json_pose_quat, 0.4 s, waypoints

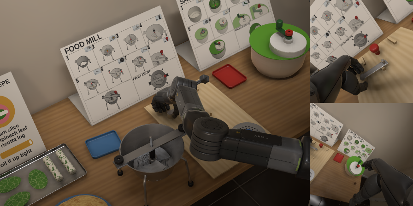R 436 -9 442, 0 0 -100, 100 0 0, 96, tips 15 -12 123, 21 106 124, 4 106 125, -13 107 122, -28 104 102. L 634 429 34, 0 0 -100, -98 -18 0, 33, tips 15 -23 124, 21 -71 125, 4 -71 125, -12 -72 121, -28 -74 110. Base. Camera -566 945 1350, 67 -26 -70, -41 -91 -6
{"right": {"position": [0.436, -0.009, 0.442], "rotation": [0.001, 0.707, 0.707, -0.001], "gripper": 0.096, "thumb": [0.015, -0.012, 0.123], "index": [0.021, 0.106, 0.124], "middle": [0.004, 0.106, 0.125], "ring": [-0.013, 0.107, 0.122], "little": [-0.028, 0.104, 0.102]}, "left": {"position": [0.634, 0.429, 0.034], "rotation": [0.001, -0.767, 0.642, 0.001], "gripper": 0.033, "thumb": [0.015, -0.023, 0.124], "index": [0.021, -0.071, 0.125], "middle": [0.004, -0.071, 0.125], "ring": [-0.012, -0.072, 0.121], "little": [-0.028, -0.074, 0.110]}, "base": [0.000, 0.000, 0.000]}

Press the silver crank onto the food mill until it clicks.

{"right": {"position": [0.436, -0.010, 0.442]}, "left": {"position": [0.634, 0.430, 0.028], "rotation": [0.002, -0.767, 0.642, 0.001], "gripper": 0.029, "thumb": [0.015, -0.026, 0.124], "index": [0.021, -0.068, 0.125], "middle": [0.004, -0.067, 0.125], "ring": [-0.012, -0.068, 0.121], "little": [-0.028, -0.071, 0.110]}}
